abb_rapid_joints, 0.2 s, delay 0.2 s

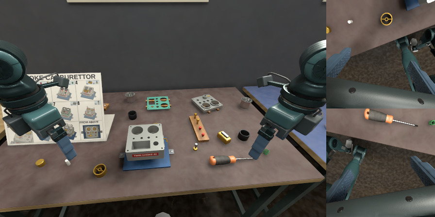R joints 114 68 -100 124 104 -94 26, 360 -268 225, 1 1 -100, 51 -86 -1, 110. L joints 112 67 -98 124 104 -95 26, 359 269 225, 0 0 -100, -51 -86 0, 110. Torso joints 377. Base. Head 0 37. Camera 116 0 519, 80 0 -60, 0 -100 0
T_ROB_R: MoveAbsJ [113.7,67.6,-100.3,124.0,104.0,-94.0,25.7], vmax, fine, tool0;
T_ROB_R: g_MoveTo 110.0;
T_ROB_L: MoveAbsJ [111.8,67.3,-98.1,124.1,103.6,-95.4,26.5], vmax, fine, tool0;
T_ROB_L: g_MoveTo 110.0;
Set_torso [377.0];
Set_base [0.0,0.0,0.0];
Set_head [-0.1,37.0];

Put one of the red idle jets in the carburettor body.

T_ROB_R: MoveAbsJ [113.8,67.6,-100.2,124.2,104.1,-94.0,25.9], vmax, fine, tool0;
T_ROB_L: MoveAbsJ [111.9,67.5,-98.1,124.3,103.6,-95.4,26.5], vmax, fine, tool0;
Set_base [90.4,-45.5,4.0];
